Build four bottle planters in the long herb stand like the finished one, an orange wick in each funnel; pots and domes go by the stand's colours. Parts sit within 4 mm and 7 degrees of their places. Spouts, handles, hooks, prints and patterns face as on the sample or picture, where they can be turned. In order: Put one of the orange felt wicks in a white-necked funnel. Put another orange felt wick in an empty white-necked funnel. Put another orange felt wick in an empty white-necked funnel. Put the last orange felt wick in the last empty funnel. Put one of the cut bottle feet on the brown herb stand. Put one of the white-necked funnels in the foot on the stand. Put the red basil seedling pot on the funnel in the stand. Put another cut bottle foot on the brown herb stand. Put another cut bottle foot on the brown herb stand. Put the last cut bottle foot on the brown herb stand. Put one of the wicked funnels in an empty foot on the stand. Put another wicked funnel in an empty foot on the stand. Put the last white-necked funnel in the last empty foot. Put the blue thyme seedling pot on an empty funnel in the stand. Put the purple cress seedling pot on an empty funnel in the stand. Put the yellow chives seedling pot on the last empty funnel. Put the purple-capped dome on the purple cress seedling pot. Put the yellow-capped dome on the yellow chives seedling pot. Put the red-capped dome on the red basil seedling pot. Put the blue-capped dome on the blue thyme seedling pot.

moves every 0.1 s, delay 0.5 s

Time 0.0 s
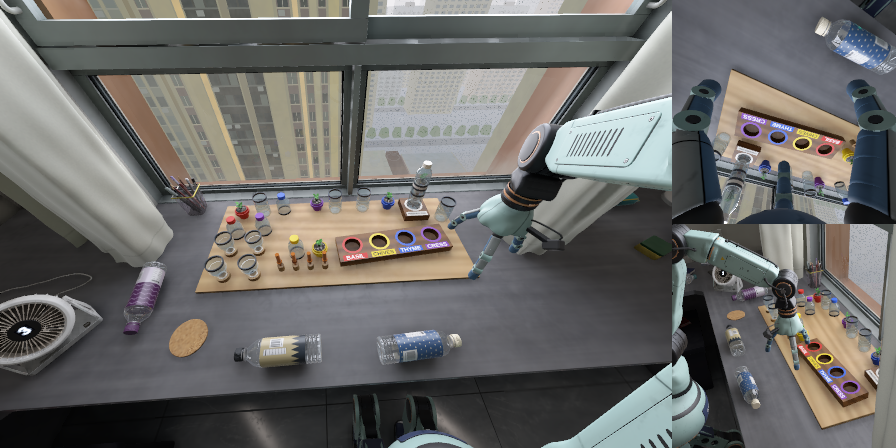C547 R580608333500600500400500500142t500418647i571541647m429541647e554511258

hold
B500501500
B500503500
B501506501
B501510501
B502513502
B502516502
B502519502
B503522503
B503525503
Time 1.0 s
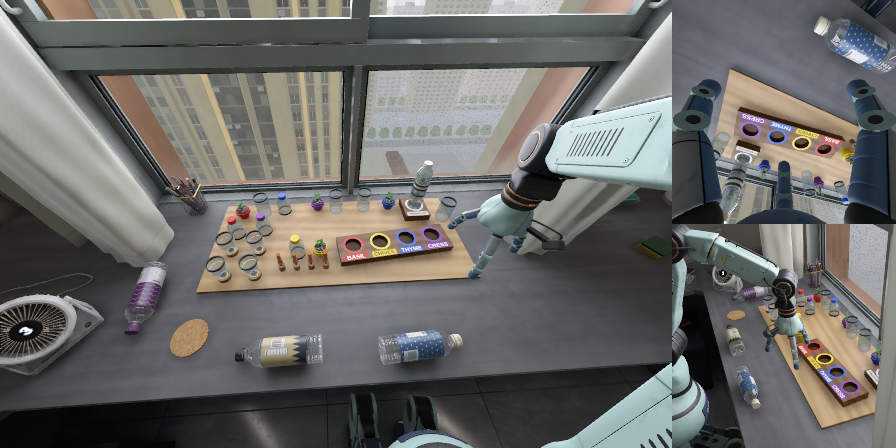C547 R580608333500600500400500500142t500418647i571541647m429541647e553511258

B503527503
B503529504
B504531504
B504533504
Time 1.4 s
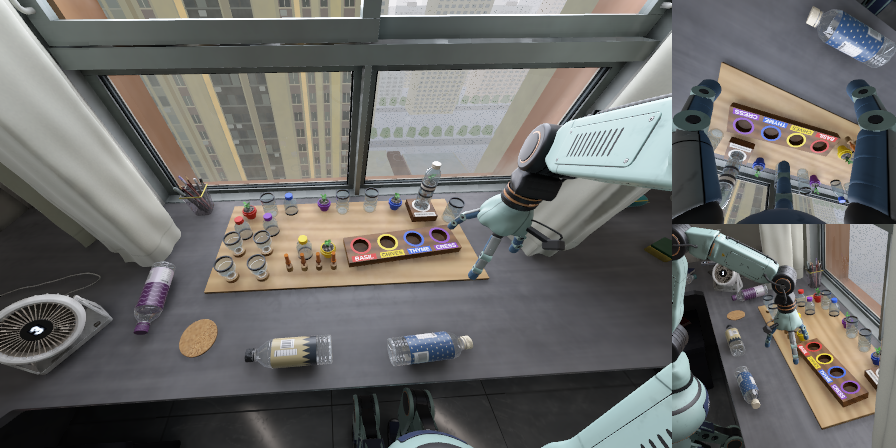C547 R580608333500600500400500500142t500418647i571541647m429541647e553511258

B504535504
B504537505
B505538505
B505539505
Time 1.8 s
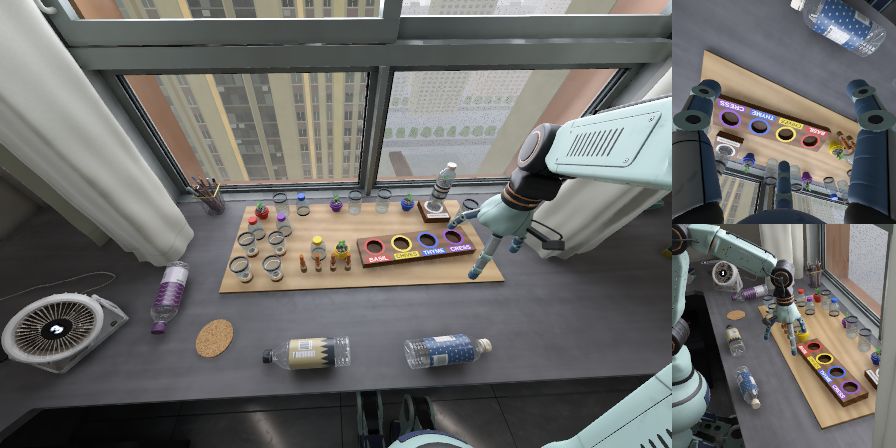C547 R580608333500600500400500500142t500418647i571541647m429541647e554511258

B504539505
B504539505
B505539505
B505539505
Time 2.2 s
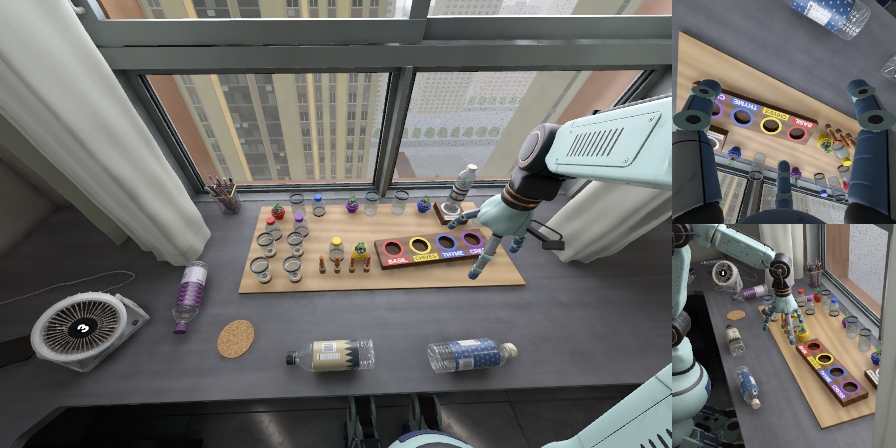C547 R580608333500600500400500500142t500418647i571541647m429541647e551511258

B505539505
B504538504
B504537504
B504536504
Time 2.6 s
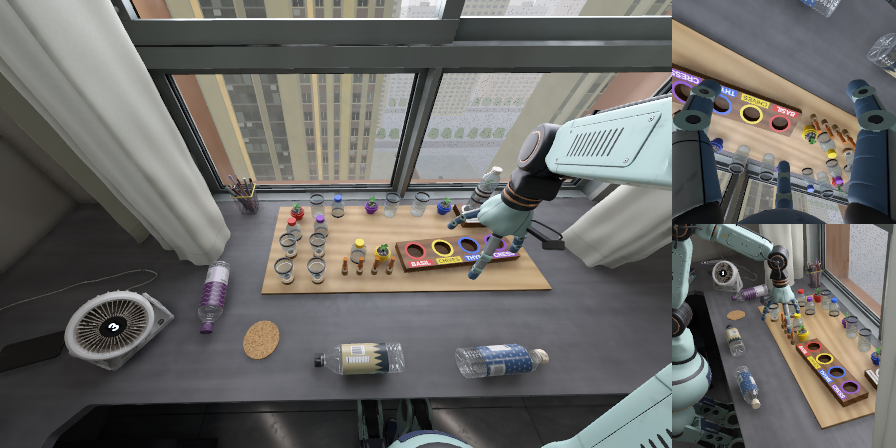C547 R580608333500600500400500500142t500418647i571541647m429541647e551511258

B504535505
B504534504
B504531504
B504529504
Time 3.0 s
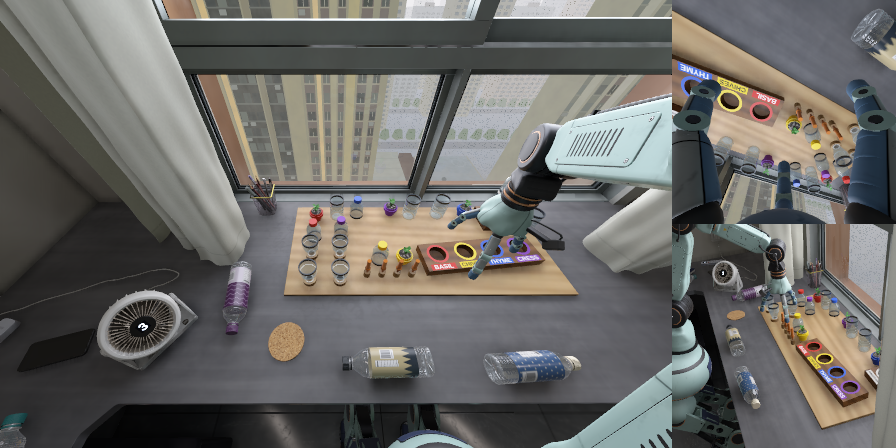C547 R580608333500600500400500500142t500418647i571541647m429541647e554510258

B503526503
B503524503
B502521503
B502519502
